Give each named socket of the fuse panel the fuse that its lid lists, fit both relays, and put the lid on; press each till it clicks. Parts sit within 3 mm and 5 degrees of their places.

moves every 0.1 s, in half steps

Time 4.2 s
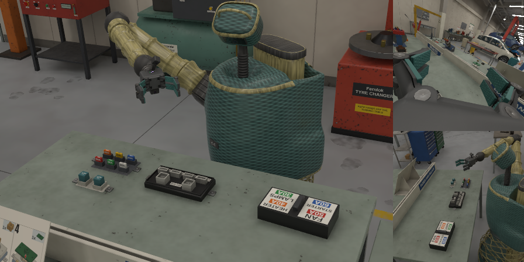C528 R463674647533508406406501467112e402661814

hold
B498500504
B491500513
B482500526
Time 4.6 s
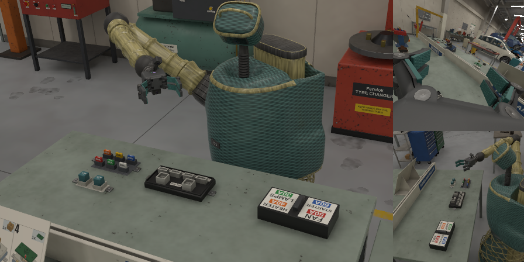C528 R467674647535508407407501465112e402661813

R507498499 B474499539
B466498552
B460498560
B455497566
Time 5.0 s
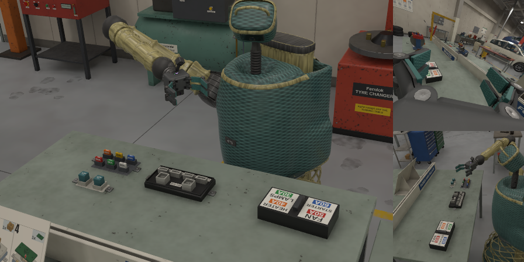C528 R490674644548508412412501452112e402661799

B451497573
B448496576
R503500499 B447496577
B449496574
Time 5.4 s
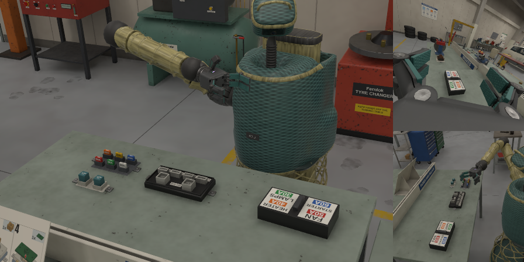C528 R528674647566508425425501434112e407661778

B452497569
B456497563
B462498555
R498500499 B469498545
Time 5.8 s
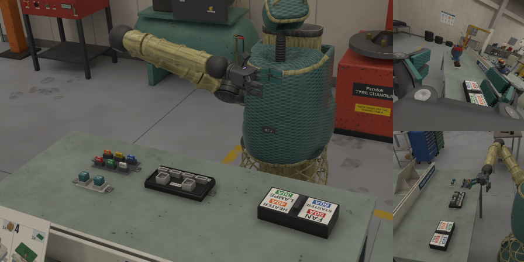C528 R561674657580508441440501420112e415660761

B478499533
B486499520
R498500499 B494499508
hold
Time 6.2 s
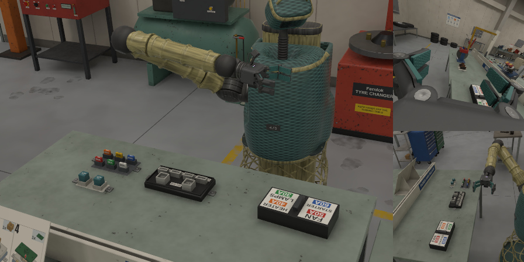C528 R568674661583508445444501417112e419661757

R498500499
hold
hold
B500500500
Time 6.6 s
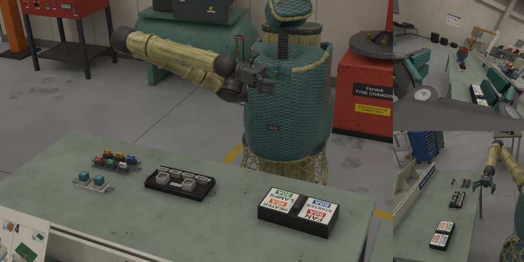C528 R568674661583508445445501417112e418661757

R494496495500502500500
R481490484497508496500
R462480469496518494500
R436474453495526491500e486516525
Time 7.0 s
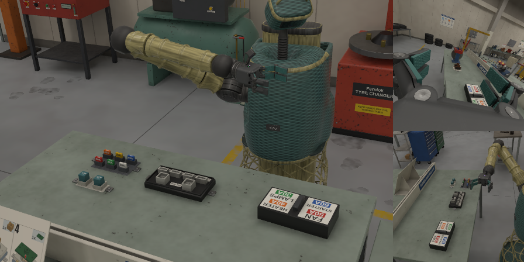C528 R562671656578504438438501422112e418661759

R412466443494534489500e480526533
R383466434495542487500e479530541
R354470430497552488500e477530549
R331478432502558490500e475536554
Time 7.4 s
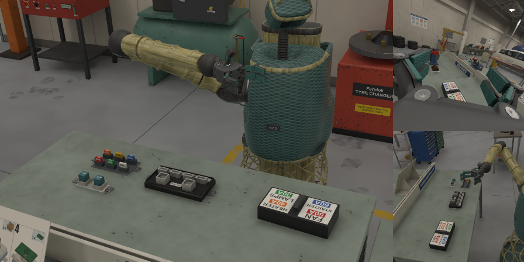C528 R539665644558496419419505441112e413667768

R308494439506564492500e475542559
R287514451513566495500e478546562
R276536470521568497500e477550564
R274556492530566496500e479552563
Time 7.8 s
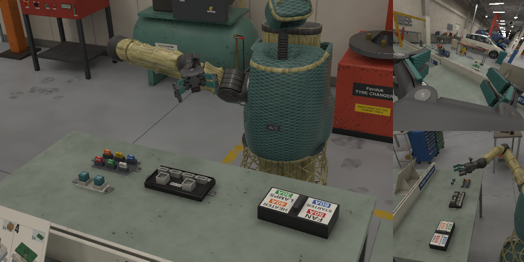C528 R496667633516503401402512484112e408678781

R284578514538562498500e482554562
R298596536545556499500e486556559
R322608556552546498500e487558556
R346614569555538495500e490556550
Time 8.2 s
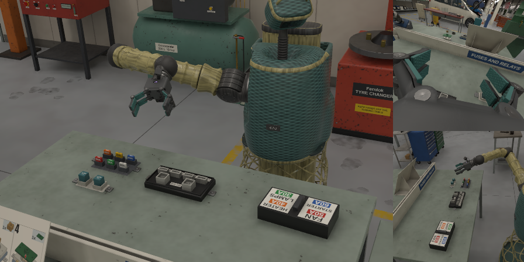C528 R449689642476537410405510530112e404691794

R376612577556528493500
R406606580555520490500
R431594578549512490500
R449580571543508489500
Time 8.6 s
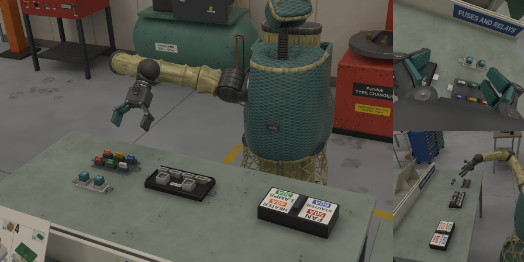C528 R429711658470568433410503543112e403703804

R464566563537504491500
R477550549530500492500
R488532534520500494500
R496516518511500496500
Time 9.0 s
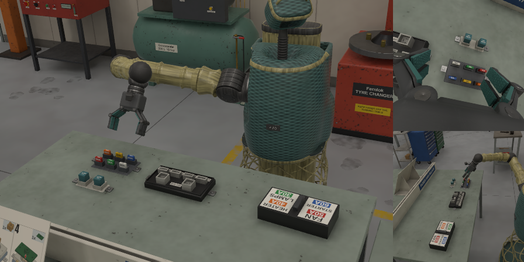C528 R425721668474580446410500544112e403709808

hold
hold
hold
hold
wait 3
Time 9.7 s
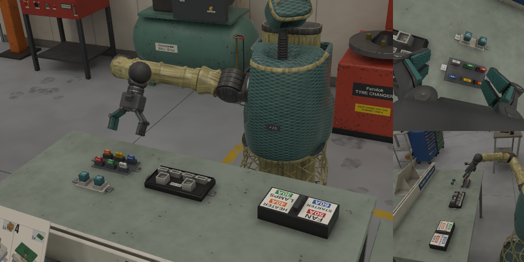C528 R425721668474581447410500544112e403709808

R502518501500500500463
R502538501500500500460
R500552500500500500460
R501554498500500500460
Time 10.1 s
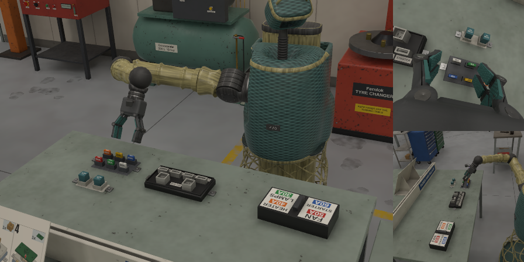C528 R424728668474581447410500544070e402712809

R503548499500500500473
R502536501
R502518501
hold
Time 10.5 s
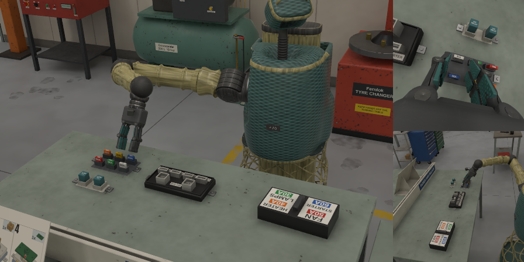C528 R425736668474581447410500544043e402716810

hold
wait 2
R502510501
R503518504500498500497
R503526504
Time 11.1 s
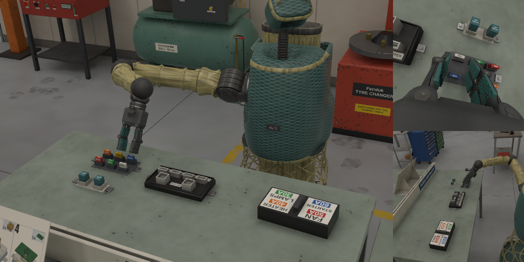C528 R425738668475581447410500543040e402717811

R502526501
R503526499
R503522499500500500495
R500514500
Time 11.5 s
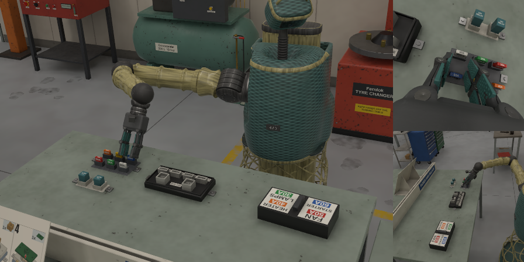C528 R425743668475581447410500543035e402719812

R500508500
hold
hold
R502498501502500501465
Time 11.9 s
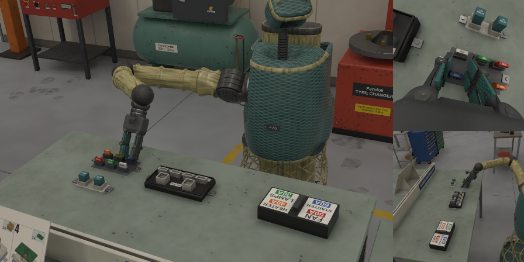C528 R425744668475581447410500543035e402719812

hold
hold
hold
hold
hold
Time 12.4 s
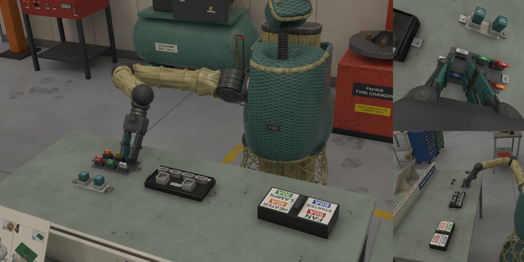C528 R425744669475581447410500543028e402719812

R501480498
R503460499
R510442493
R520432485
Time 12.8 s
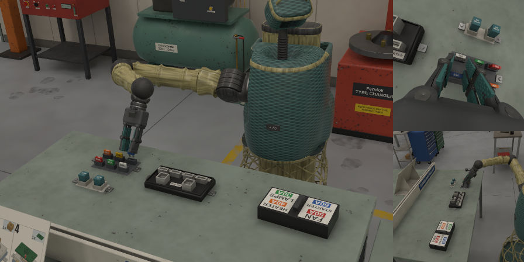C528 R426735668475581447410500543028e402716810

R539436469
R559448455
R571468443
R577484439
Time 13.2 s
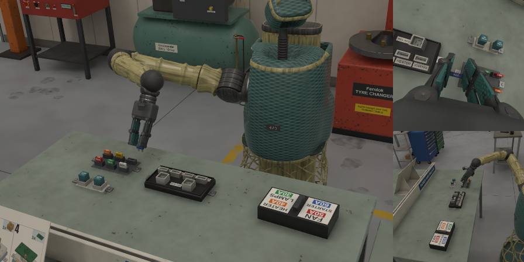C528 R439726658474581448410499543028e403698798

R577496439
R576504441
R570514444
R560522453
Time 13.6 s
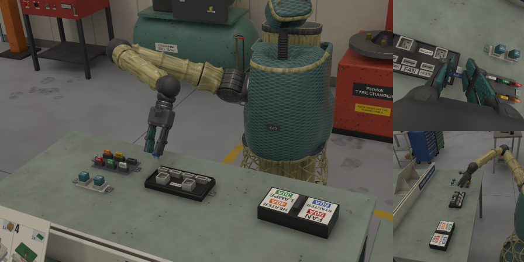C528 R452727647474581448410499543028e407681781

R541528468e508482451
R521528483
R507518494
hold
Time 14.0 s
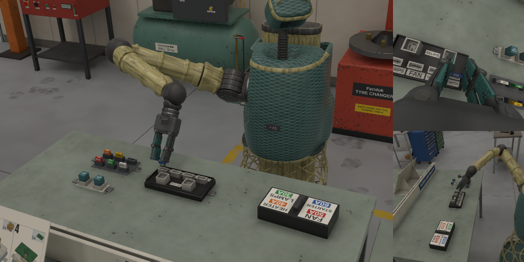C528 R458733642475581447410500543028e408678773

R502500501
hold
hold
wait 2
R502504501
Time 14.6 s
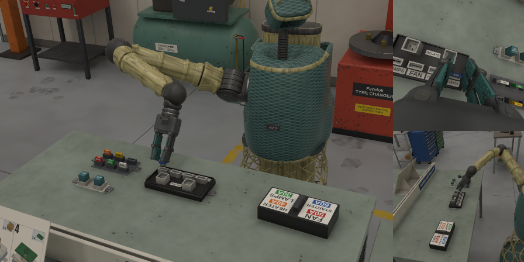C528 R458733642475581447410500543028e408678773

R502512501
R502516501
R502518501
R500520500
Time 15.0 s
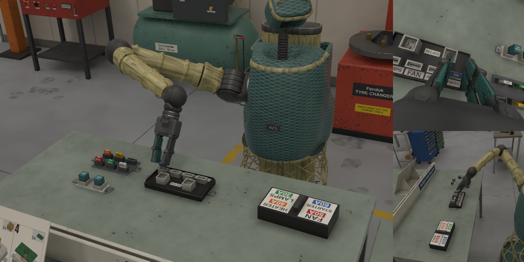C528 R458735642475581447410500543028e407679773

R500520500
hold
hold
hold
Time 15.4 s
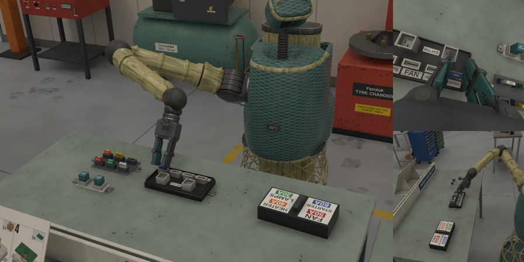C528 R458738642475581447410500543028e407680773

R498512499
R496522500
R496530500
R496538498
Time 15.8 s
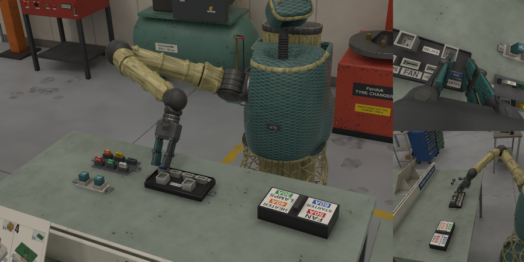C528 R458739642474581447410500543028e407680773

R497540496
R499528497
R501512498
R500498500
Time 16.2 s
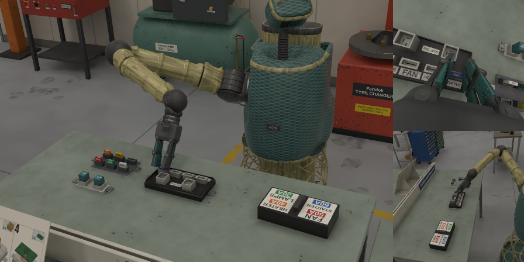C528 R458740642475581447410500543028e407681773

R502494501
hold
hold
R502494501500500500510
hold
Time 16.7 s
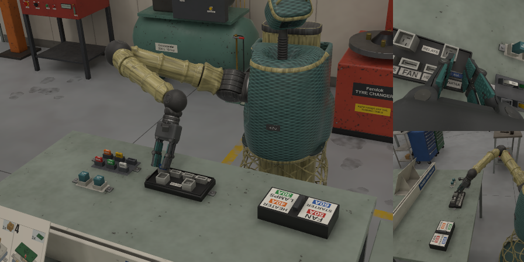C528 R458740642475581447410500543029e407680773

R502494501
hold
hold
hold
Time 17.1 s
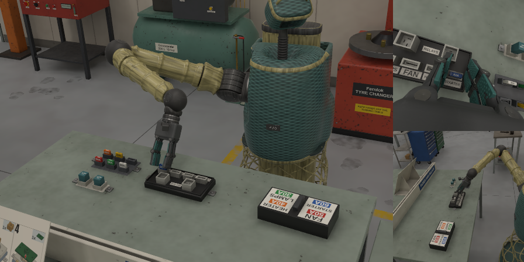C528 R458739642475581447410500543038e407680773

R502478501
R496458503
R467456513
R435472527
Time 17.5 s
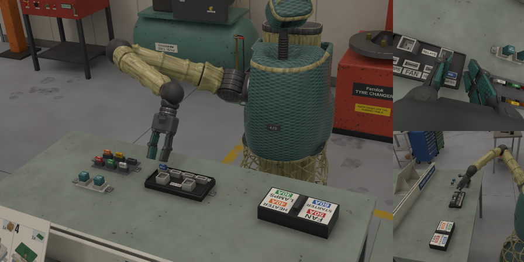C528 R454732644475581447410500543038e407680776

R408486536
R399494541500500500503
R397496540
R396498542499502502505
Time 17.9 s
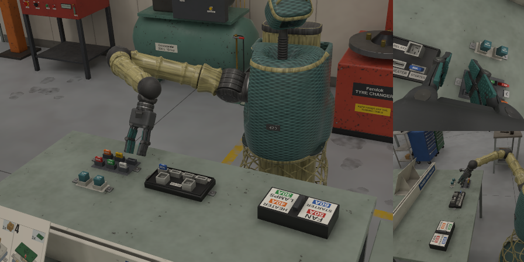C528 R432730653475581447410500543043e403694793

R394500543
R395502541
R397502540
R399508541
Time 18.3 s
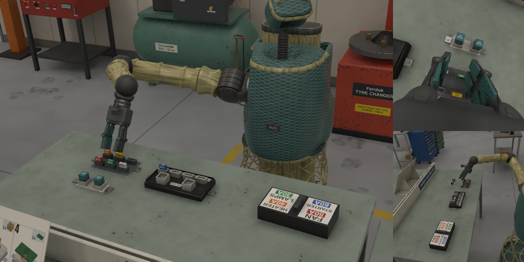C528 R409731662475581447410500543043e402710807

R405520537
R416534534
R446542521
R475540511
